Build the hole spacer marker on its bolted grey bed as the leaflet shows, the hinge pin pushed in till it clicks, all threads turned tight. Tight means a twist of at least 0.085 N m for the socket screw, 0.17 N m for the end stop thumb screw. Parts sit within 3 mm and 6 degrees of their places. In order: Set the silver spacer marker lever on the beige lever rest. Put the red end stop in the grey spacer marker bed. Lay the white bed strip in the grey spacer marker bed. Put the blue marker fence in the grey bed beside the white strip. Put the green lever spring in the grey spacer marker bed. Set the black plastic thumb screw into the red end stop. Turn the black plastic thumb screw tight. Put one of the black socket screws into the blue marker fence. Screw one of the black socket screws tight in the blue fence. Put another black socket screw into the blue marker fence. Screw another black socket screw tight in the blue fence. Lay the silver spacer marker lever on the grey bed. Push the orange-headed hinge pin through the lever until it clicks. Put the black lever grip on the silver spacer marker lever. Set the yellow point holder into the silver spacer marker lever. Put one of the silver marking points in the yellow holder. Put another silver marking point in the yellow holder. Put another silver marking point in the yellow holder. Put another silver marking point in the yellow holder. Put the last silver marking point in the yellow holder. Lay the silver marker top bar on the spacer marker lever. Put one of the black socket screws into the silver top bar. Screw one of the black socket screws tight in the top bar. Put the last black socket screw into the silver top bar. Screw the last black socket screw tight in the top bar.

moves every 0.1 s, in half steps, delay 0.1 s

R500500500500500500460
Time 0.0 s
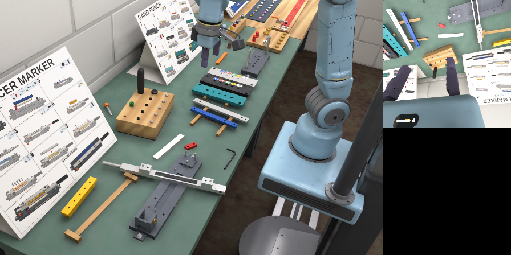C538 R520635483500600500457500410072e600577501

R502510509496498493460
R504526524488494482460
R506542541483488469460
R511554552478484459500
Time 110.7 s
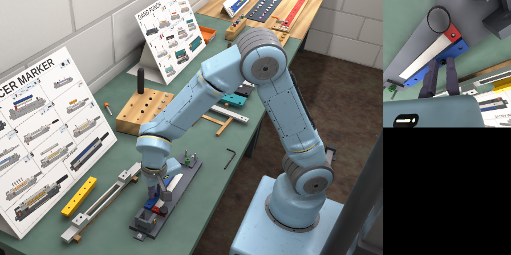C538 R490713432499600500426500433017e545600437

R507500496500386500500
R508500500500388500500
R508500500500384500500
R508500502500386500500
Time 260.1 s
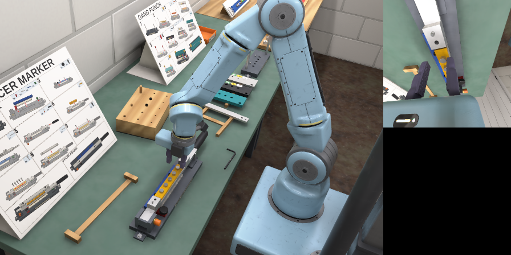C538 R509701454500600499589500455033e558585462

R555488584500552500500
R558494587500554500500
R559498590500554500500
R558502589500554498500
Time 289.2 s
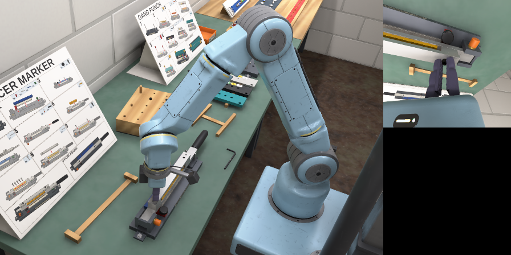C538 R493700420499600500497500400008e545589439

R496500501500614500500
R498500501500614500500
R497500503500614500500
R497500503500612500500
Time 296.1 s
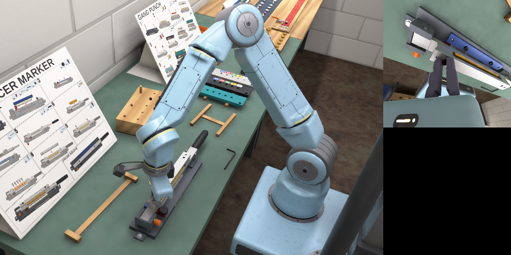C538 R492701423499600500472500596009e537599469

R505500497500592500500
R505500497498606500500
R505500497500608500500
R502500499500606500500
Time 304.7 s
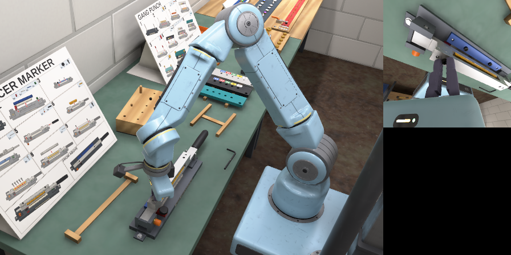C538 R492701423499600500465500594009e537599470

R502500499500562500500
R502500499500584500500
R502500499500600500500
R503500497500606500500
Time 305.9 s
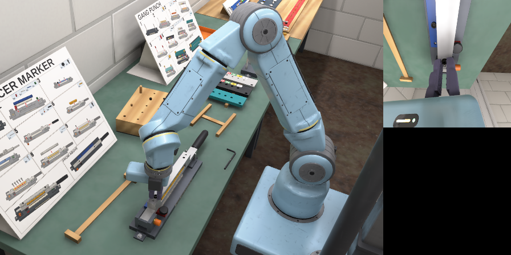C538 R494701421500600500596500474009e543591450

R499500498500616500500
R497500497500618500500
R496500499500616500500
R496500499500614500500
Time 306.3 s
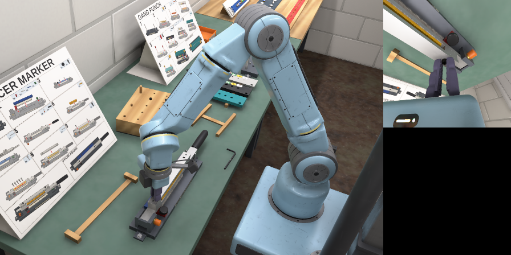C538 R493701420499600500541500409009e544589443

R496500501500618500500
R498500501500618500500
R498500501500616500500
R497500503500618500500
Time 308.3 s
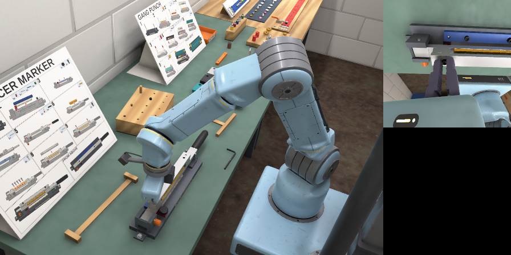C538 R493701422499600500516500599009e550593409

hold
R500500500500500500510
hold
hold
hold
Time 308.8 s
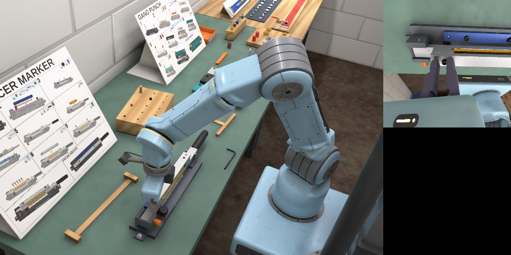C538 R493701422499600500516500599019e550593408

hold
R501498502
R501492504e506500493
R501486504e509498488
R500480515500490500500e507494504
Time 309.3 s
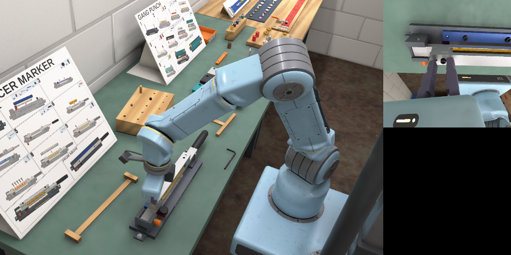C538 R493699423499600500516500599019e551593408

R496478547500472500500
R492478579500454500500
R489482600500438500500
R488488611500430500500
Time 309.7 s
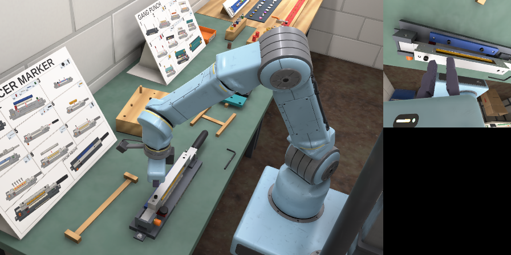C538 R492695435499600500490500600019e551590414

R487494614500428500500
R488496617500426500500
R489498613500428500500
R489500615500426500500
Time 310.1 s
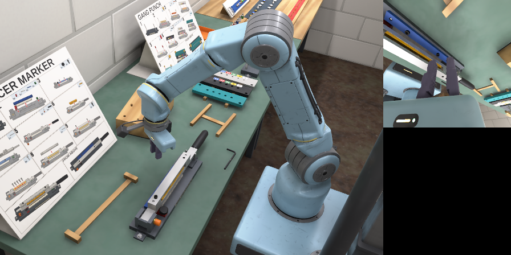C538 R489693460499600500440499580019e546589431

R489504615500426500500
R489504615502426500500
R489504615502426500500
R487504612500428500500
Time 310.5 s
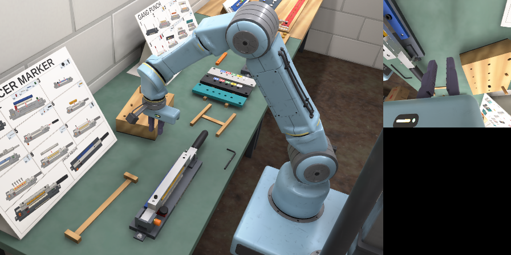C538 R486694485499600500407499537019e541592448

R488504617500428500500
R489504615500428500500
R489504613502426500500
R489504615502426500500
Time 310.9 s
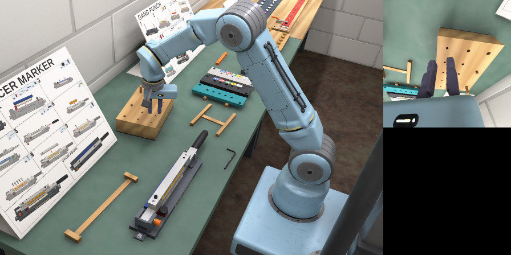C538 R483695510500600500401500483019e537597466

R490504611500428500500
R490504601500436500500
R492502579500450500500
R494500548501468502500
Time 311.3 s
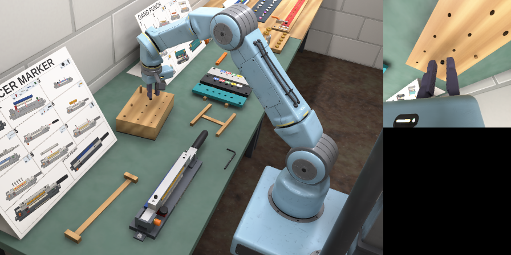C538 R481696533500600500422500437019e536606484

R497500520501486502500
hold
R500500500
hold
R498504501
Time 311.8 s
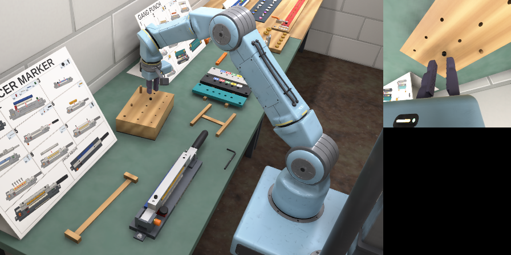C538 R480696538499600500429500430019e536609489

R494516507
R494526509
R496530507
R497528503
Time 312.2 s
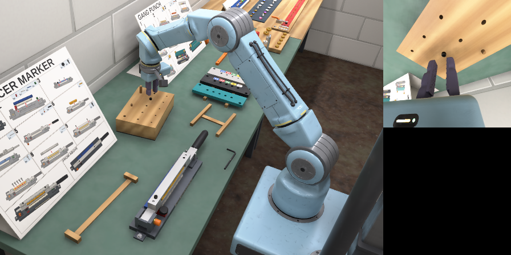C538 R479699539499600500429500430019e535611490

R498526501
R500520502
R503512503
hold
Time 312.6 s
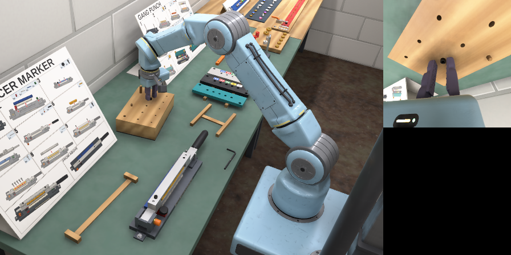C538 R479704539499600500429500430019e533614492

R502502500
hold
hold
hold
R500500500500498500481
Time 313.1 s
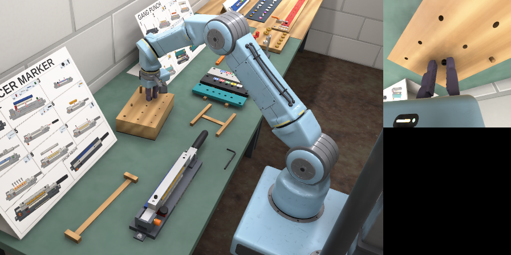C538 R479705540499600500429500430019e533614492

hold
R500500500500500500500
hold
hold
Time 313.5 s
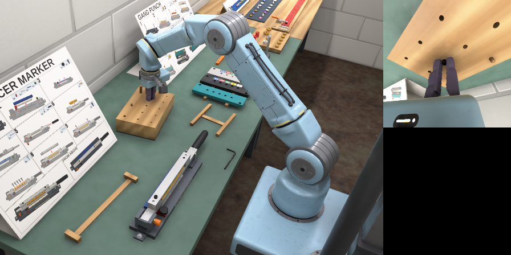C538 R479705540499600500429500429009e533614492

hold
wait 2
R500492500
R500484500
R500472500
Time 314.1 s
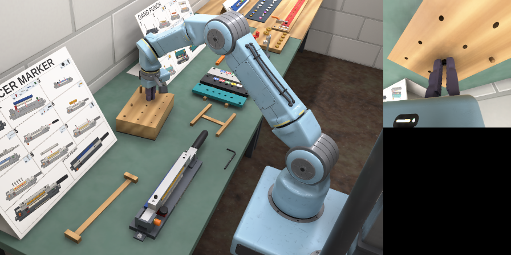C538 R479704540499600500429500430009e533614492

R500468498500496500500
R506470483500474500500
R512476468500448500500
R518480455500428500500
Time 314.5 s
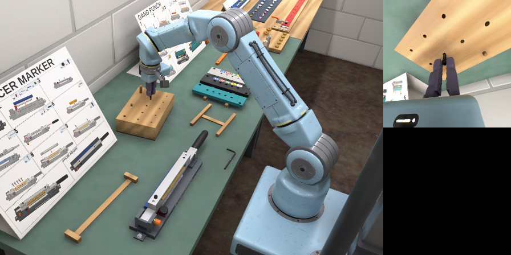C538 R480698538499600500435500424009e536610490

R519484449500416500500
R522488446500410500500
R523490444500408500500
R522492446500412498500
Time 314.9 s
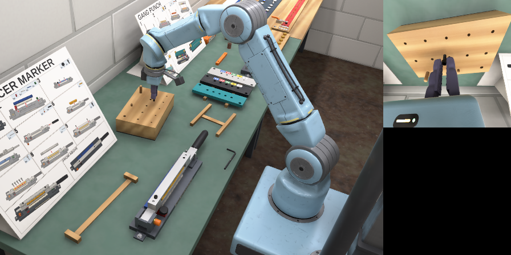C538 R484695528499600500491500400009e543603488

R520494445500410498500
R520496445500408500500
R522496446498412500500
R522496446498412500500
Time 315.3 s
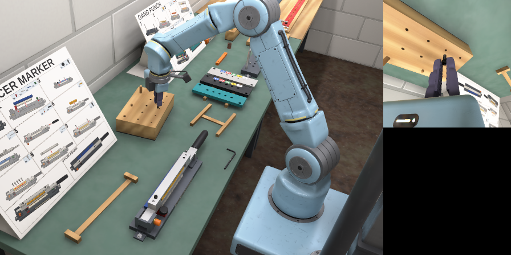C538 R489693516500600501556501417009e551597486

R522498446500408500500
R522498446500410500500
R522498446498410500500
R520500445498410500500
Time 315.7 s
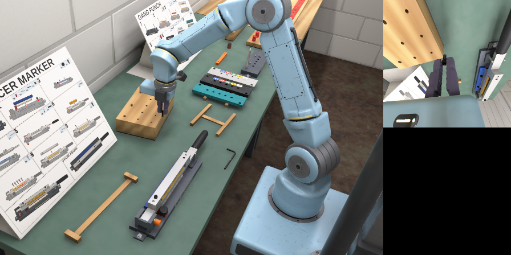C538 R494693504500600500596500472009e557593484

R520500445500410500500
R520500445500412500500
R522502446498412500500
R522502446498410500500
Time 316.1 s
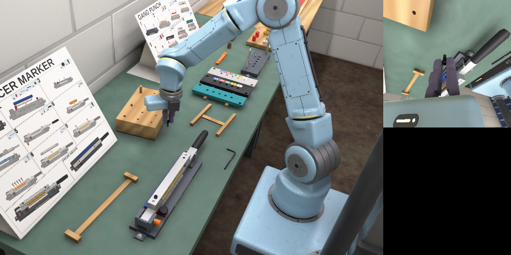C538 R499693492500600501592500539009e562590483

R522502446500410500500
R522502446500410500500
R523504444498412500500e515500512
R524506440498426500500e515506522
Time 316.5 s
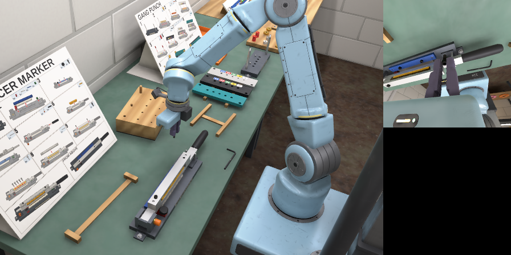C538 R504693479500600501546500589009e565588482

R525508436500444500500e509508521
R524508438500468500500e501502504
R518508453e496496491
R511506474
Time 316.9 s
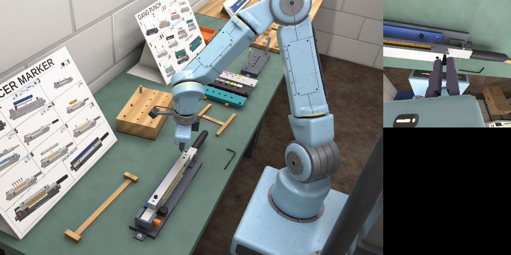C538 R510695466499600500505500600009e567589485

R504502493
hold
hold
R498502500
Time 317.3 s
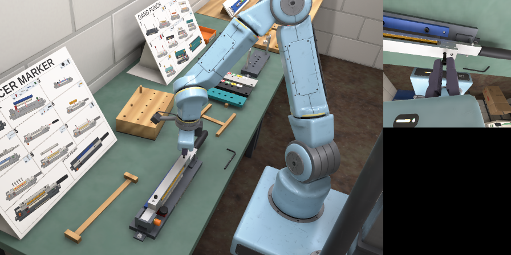C538 R511695463500600500505500600009e567588483

R498506500
R500512500
R500518500
R500520500
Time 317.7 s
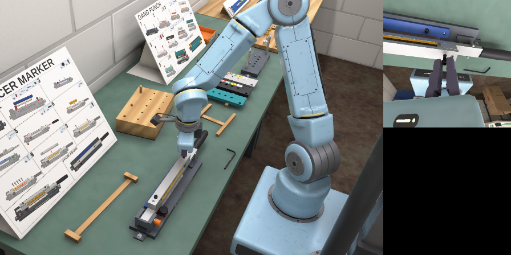C538 R511697463500600500505500600009e566589484

R500518500
R500510500
hold
R500502500
hold
R500502500500504500500
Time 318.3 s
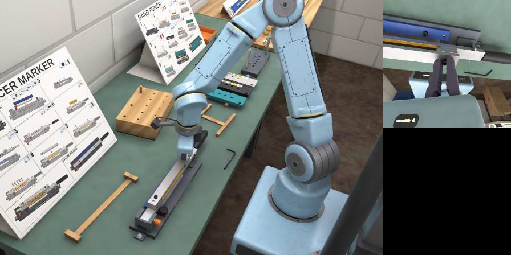C538 R511700463500600500505500600009e563590485

R502502500500532500500
R502502500500566500500
R502502499500592500500
R502502499500608500500
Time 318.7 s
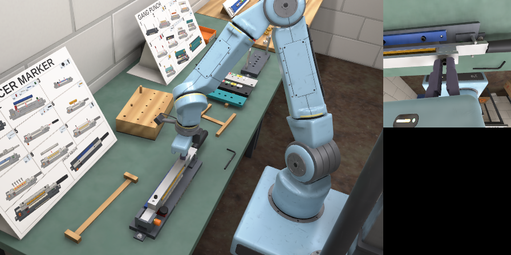C538 R511700463500600500537500593009e563589482

R503502497500614500500
R503502497502616500500
R501502496502614500500
R501502496500614500500
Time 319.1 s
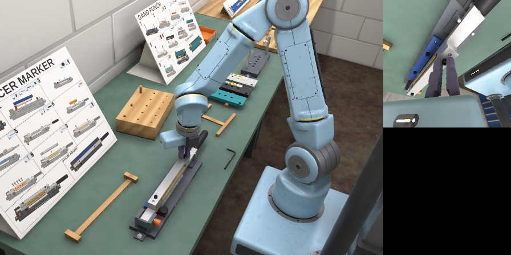C538 R512700462500600500594500534009e562586473

R499502496500616500500
R499502496500614500500
R499502498500616500500
R497502497500616500500
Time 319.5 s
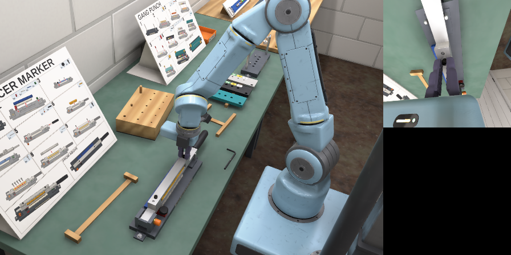C538 R512700461499600500587501450009e561584466

R497502497500616500500
R496502499500614500500
R496502499500616500500
R496502501500614500500
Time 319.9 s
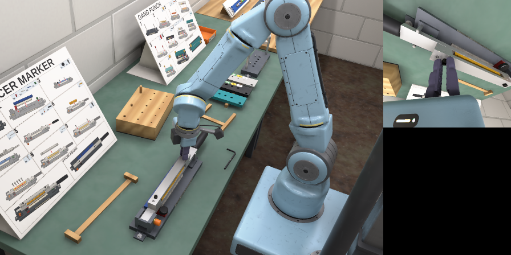C538 R511700460499600500518500402009e560583459

R496502501500614500500
R496502501500614500500
R497502503498616500500
R497502503498616500500
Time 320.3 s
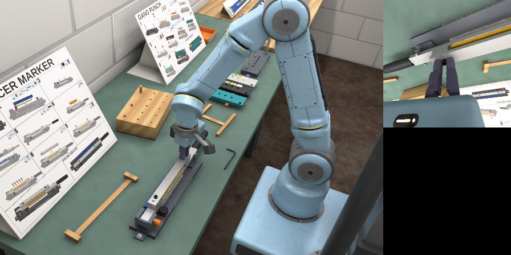C538 R510700461499600500429499429009e558583453

R499502504500614500500
R499502504500612500500
R499502504498614500500
R501502504498612500500
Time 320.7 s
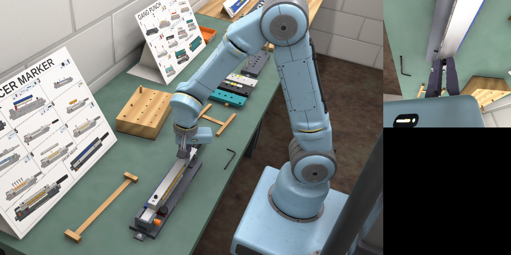C538 R510700462499600500400499497009e557583448

R501502504500614500500
R501502502500614500500
R503502503500614500500
R503502503500616500500
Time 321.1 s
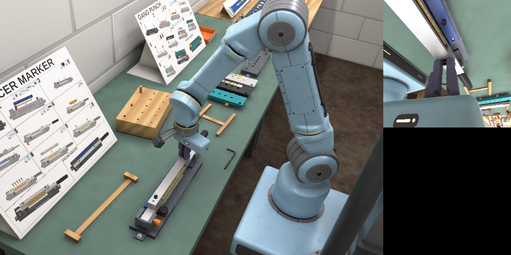C538 R510700462500600500433499574009e555584443

R504502501500612502500
R504502501500612502500e495504478
R504502499500598500500
R502502499500580500500
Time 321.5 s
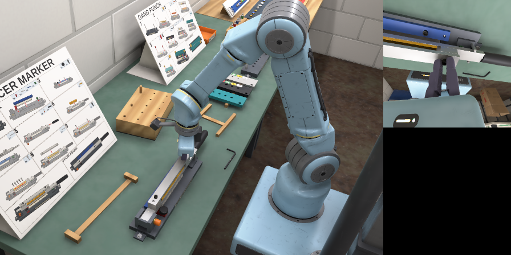C538 R511700463499600500510500600009e554584437

R502502500500548500500
R500502500500516500500
hold
hold
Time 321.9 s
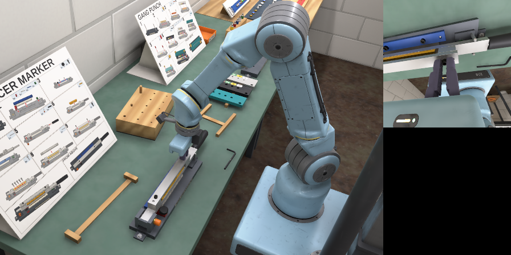C538 R511700463499600500538500592009e553585434

R500502500500500500510
R500502500500500500508
R500502500500498500500
hold
R500500500
